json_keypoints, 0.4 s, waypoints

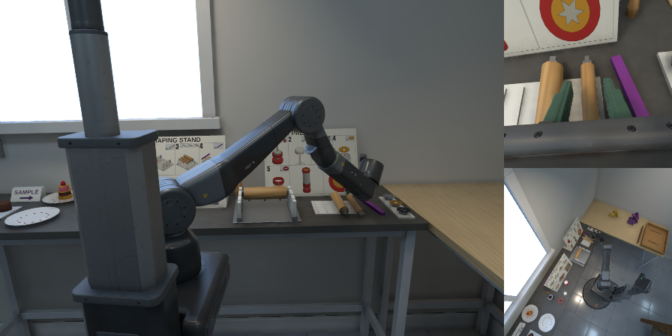R 611 -557 66, 81 6 -59, 7 -100 0, 38. Base. Camera -648 -303 496, 96 12 -26, 12 -99 -2
{"arm": {"points": [513.8, -563.7, 136.5, 608.5, -528.0, 65.9, 612.5, -586.0, 65.7]}, "base": [0.0, 0.0, 0.000]}

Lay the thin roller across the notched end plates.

{"arm": {"points": [514.9, -562.3, 96.1, 609.7, -526.6, 25.5, 613.6, -584.6, 25.3]}, "base": [0.1, -0.1, 0.000]}
